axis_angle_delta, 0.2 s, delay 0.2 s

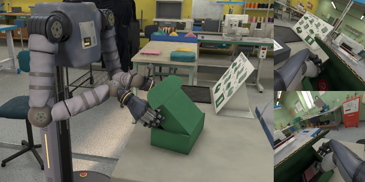R 504 -114 131, 75 40 -52, 48 -88 3, 30, tips 15 26 124, 21 71 124, 4 70 125, -13 69 121, -28 71 109. L 530 110 129, 83 -36 -44, -40 -92 0, 0, tips 15 -39 124, 22 -54 125, 4 -52 124, -13 -49 122, -27 -50 109. Base. Camera 769 -1063 591, -34 88 -34, 93 37 2

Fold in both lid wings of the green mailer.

right position: -0.1 -4.2 0.5; rotation: -0.56 0.60 0.57 17.4; gripper: 6.2; thumb: 0.0 -1.7 0.0; index: 0.0 1.4 0.2; middle: 0.0 1.6 0.0; ring: 0.0 1.7 0.0; little: 0.0 1.6 0.0
left position: 0.1 -0.1 -0.1; rotation: -0.13 0.63 -0.77 0.3; thumb: 0.1 -1.5 -0.5; index: -0.2 1.3 -0.6; middle: 0.0 0.2 -0.1; ring: 0.0 0.2 -0.1; little: 0.0 0.0 0.0
base: 0.0 0.0 0.0
